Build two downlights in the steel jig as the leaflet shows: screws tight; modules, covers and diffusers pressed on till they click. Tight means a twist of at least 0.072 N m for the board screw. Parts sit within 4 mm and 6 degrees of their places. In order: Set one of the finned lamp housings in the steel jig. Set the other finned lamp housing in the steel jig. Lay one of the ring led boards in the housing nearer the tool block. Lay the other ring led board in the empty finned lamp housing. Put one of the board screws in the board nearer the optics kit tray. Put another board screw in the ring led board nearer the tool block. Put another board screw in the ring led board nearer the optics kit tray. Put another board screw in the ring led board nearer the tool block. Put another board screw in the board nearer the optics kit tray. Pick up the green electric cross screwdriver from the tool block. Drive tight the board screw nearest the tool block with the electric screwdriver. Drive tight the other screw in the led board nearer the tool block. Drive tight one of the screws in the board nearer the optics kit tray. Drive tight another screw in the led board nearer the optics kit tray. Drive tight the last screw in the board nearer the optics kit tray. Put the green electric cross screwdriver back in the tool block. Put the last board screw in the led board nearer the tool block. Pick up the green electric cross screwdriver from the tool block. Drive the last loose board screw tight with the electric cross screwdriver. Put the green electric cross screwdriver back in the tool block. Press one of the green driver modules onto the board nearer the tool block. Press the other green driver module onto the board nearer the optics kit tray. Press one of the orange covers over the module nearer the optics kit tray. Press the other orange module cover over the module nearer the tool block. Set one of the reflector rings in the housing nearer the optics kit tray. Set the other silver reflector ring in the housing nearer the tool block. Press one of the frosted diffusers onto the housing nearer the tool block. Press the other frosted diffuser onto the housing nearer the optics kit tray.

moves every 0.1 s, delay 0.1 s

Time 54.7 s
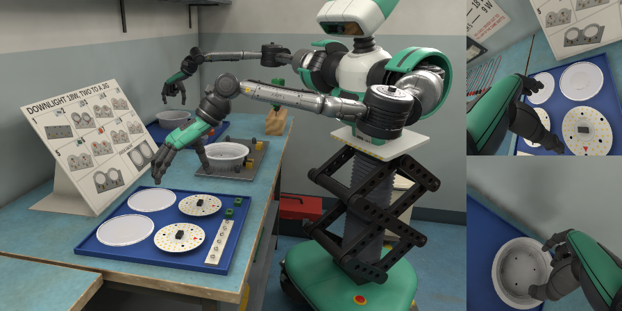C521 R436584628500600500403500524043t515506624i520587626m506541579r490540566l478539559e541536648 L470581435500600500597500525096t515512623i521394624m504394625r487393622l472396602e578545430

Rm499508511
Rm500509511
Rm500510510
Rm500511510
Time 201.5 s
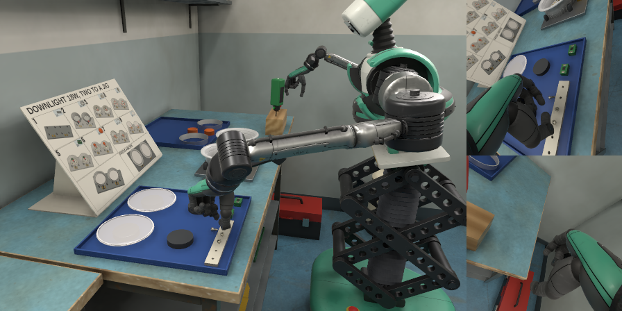C521 R572583668500600501408500540035t515513625i515581625m506543574r490540566l478539559e670564634 L490600408500600501545501411005t517468607i518439608m506457574r490460566l478461559e579542402

hold
hold
L500500501
L500504501
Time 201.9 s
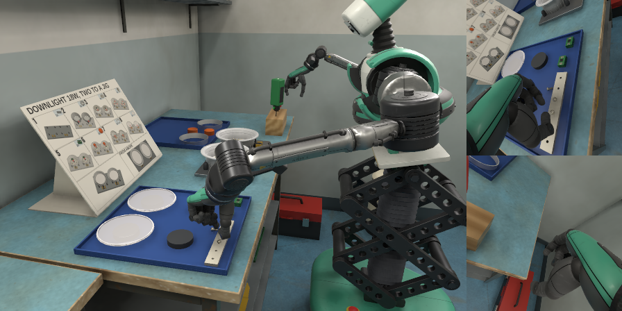C521 R572583668500600501408500540035t515513625i515581625m506543574r490540566l478539559e670564634 L490602405500600500544500410005t517468607i518439608m506457574r490460566l478461559e577542402

L500509501500501499500
L500511501
L500511501
L500509500
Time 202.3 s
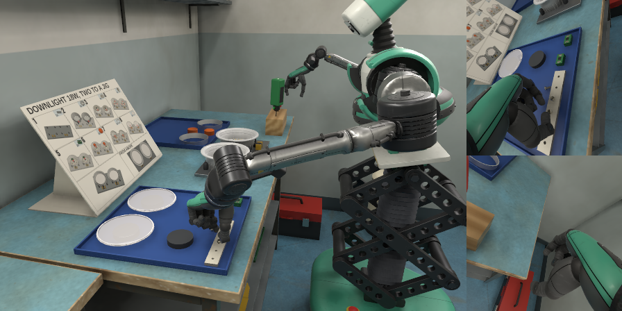C521 R572583668500600501408500540035t515513625i515581625m506543574r490540566l478539559e670564634 L490604405500600500543500410005t517468607i518439608m506457574r490460566l478461559e576542402

L500506500
hold
hold
hold
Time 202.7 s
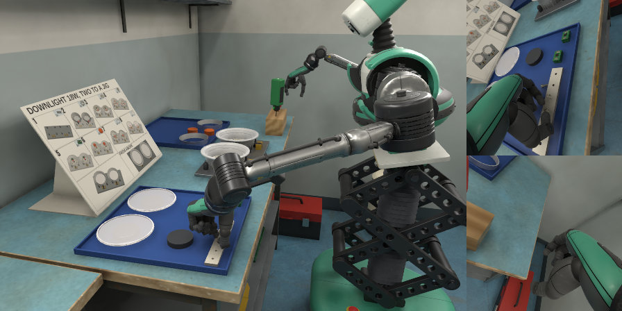C521 R572583668500600501408500540035t515513625i515581625m506543574r490540566l478539559e670564634 L490608406500600500543500410005t517468607i518439608m506457574r490460566l478461559e576542403

hold
L501500499
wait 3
Lt500495500i501505500
hold
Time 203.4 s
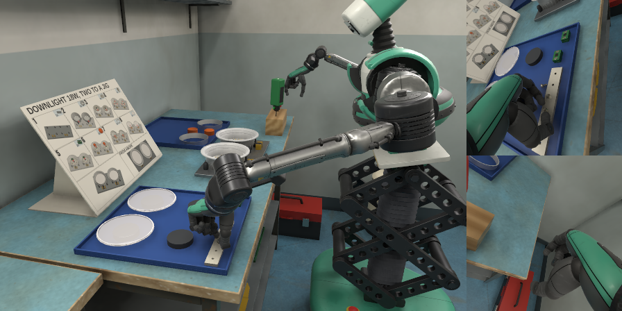C521 R572583668500600501408500540035t515513625i515581625m506543574r490540566l478539559e670564634 L490608405500600500543500410005t517468607i518439608m506457574r490460566l478461559e576542403

Li501505500
Li500505500
Li500505500
Lt500502499i500501499
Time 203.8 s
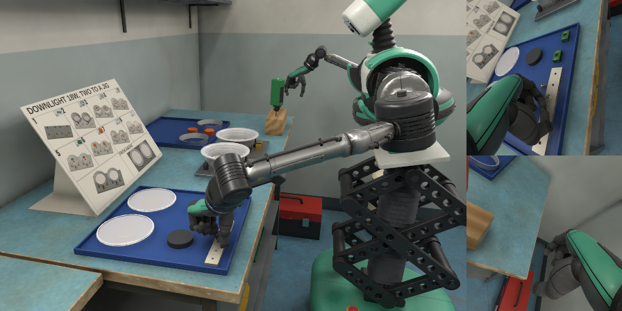C521 R572583668500600501408500540035t515513625i515581625m506543574r490540566l478539559e670564634 L490608405500600500543500410000t517463607i519444608m506457574r490460566l478461559e576542403

Lt501499497i501502497m500500498r500500498l501499498
Lt501498497i501502497m500500497r500500497
Lt500497499i500504499m500500497l501499497
Lm500500497r500500497
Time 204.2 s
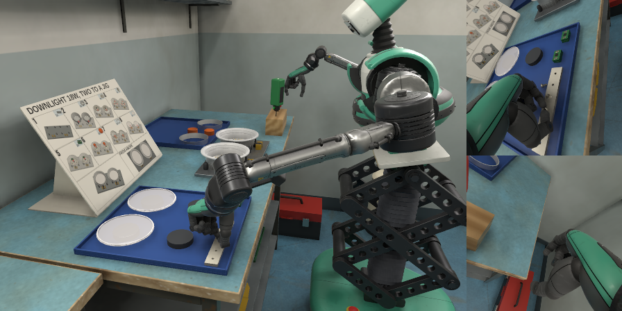C521 R572583668500600501408500540035t515513625i515581625m506543574r490540566l478539559e670564634 L490608405500600500543500410000t518465606i519445607m507457572r490460564l479460558e576542403

Lm500500497r500500497l500500498
Li500503499m500500497l500500498
L500500500t500498499i500502499r500499498
hold
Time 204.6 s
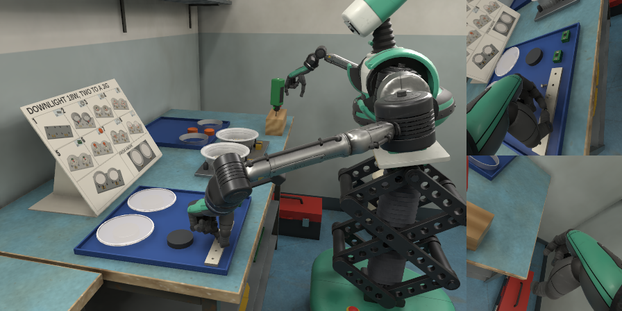C521 R572583668500600501408500540035t515513625i515581625m506543574r490540566l478539559e670564634 L490608405500600500543500410000t517465607i519446608m507457568r490460561l479460555e576542403

L500499500
L500498500
hold
L500498500
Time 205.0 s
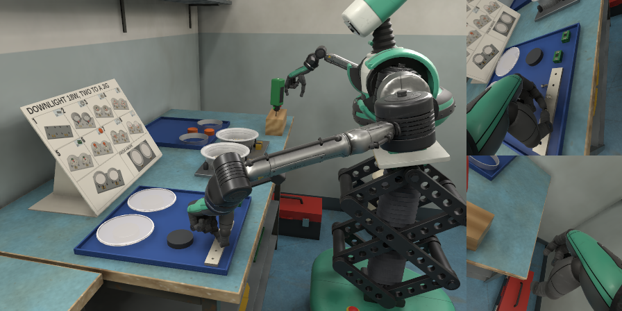C521 R572583668500600501408500540035t515513625i515581625m506543574r490540566l478539559e670564634 L490608405500600500543500410000t517465607i519446608m507457568r491459560l479460555e576542403

hold
hold
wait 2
L500499500
L500498500
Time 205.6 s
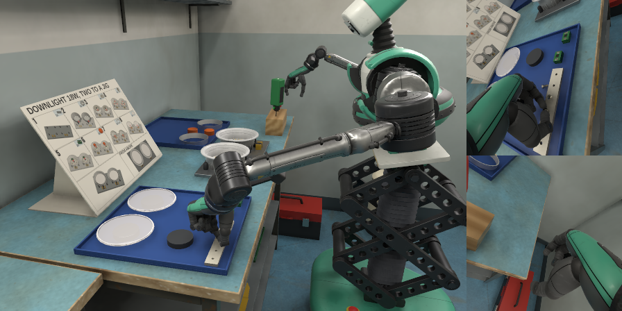C521 R572583668500600501408500540035t515513625i515581625m506543574r490540566l478539559e670564634 L490607405500600500543500410000t517465607i519446608m507457568r491459560l479460555e576542403

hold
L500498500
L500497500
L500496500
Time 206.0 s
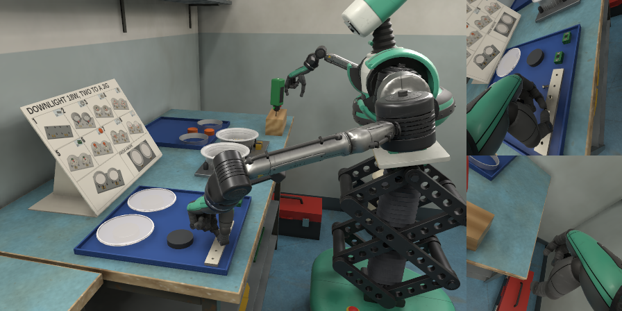C521 R572583668500600501408500540035t515513625i515581625m506543574r490540566l478539559e670564634 L490607405500600500543500410000t517465607i519446608m507457568r491459560l479460555e576542403

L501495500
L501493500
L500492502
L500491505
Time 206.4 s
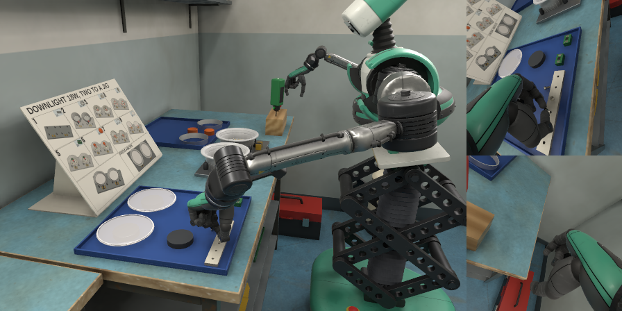C521 R572583668500600501408500540035t515513625i515581625m506543574r490540566l478539559e670564634 L491604405500600500544500410000t517465607i519446608m507457568r491459560l479460555e577542402

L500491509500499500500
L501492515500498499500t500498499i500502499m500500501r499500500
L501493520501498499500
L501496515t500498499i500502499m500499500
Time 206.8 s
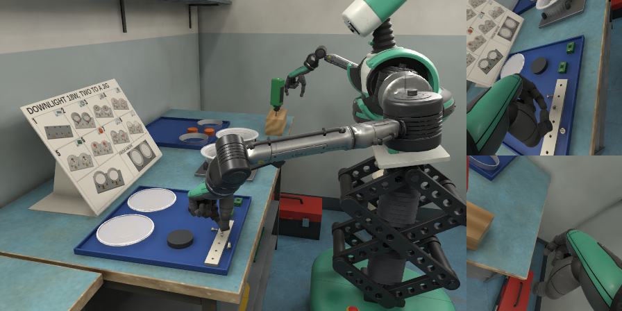C521 R572583668500600501408500540035t515513625i515581625m506543574r490540566l478539559e670564634 L491601410501600500545499411000t517462605i519448607m507457568r490459560l479460555e578542402

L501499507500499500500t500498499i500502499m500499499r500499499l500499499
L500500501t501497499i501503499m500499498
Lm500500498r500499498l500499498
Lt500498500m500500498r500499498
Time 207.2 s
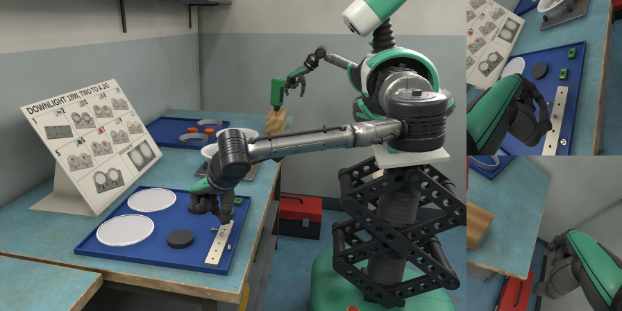C521 R572583668500600501408500540035t515513625i515581625m506543574r490540566l478539559e670564634 L491600413501600500546500411000t518461605i520449607m507456567r490458559l478459554e580542401

Lt500499501i500501500m500500499r500500499
L501502498500501500500t500500501i499499500m500500501r500500501l501501501
L503506496500502501500t500503501i499494501m500501505r500500503l500500502
L503506496500502501500t500506501i498490500m500501507r500501504l501502506
L502503498t500506500i499491500
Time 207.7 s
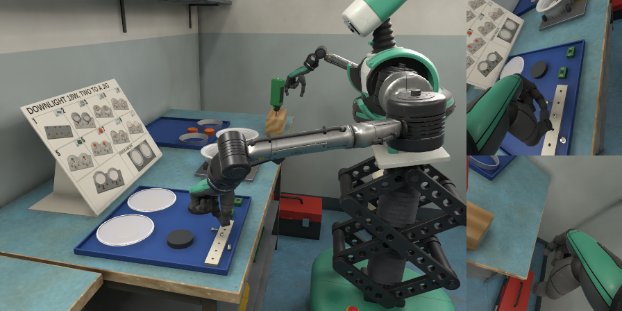C521 R572583668500600501408500540035t515513625i515581625m506543574r490540566l478539559e670564634 L491601412501600500545500411000t517462606i519448607m507456567r490458559l479459554e580542401

Li499494500m499500505r500500502l500501504
Lm499500502r500500502l500500502
Lm500500502r500500502
L500505499r500500502
